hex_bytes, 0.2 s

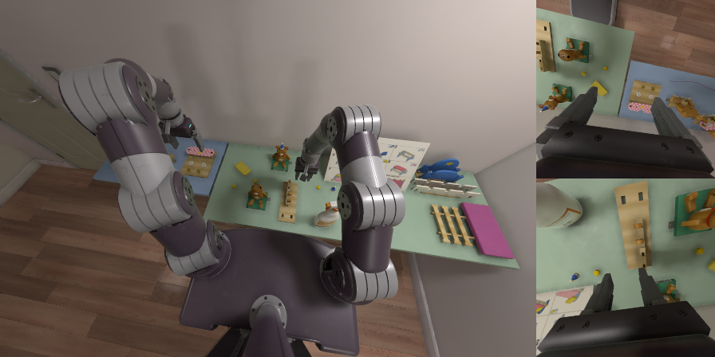R 165 729 438, -1 100 0, -99 -1 15, 45. L -305 527 456, 0 100 0, -99 0 14, 94. Base. Camera 910, 0 86 51, 100 0 0

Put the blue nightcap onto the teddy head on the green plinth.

7765F88978037FE7E1851800800800800800800000800800800
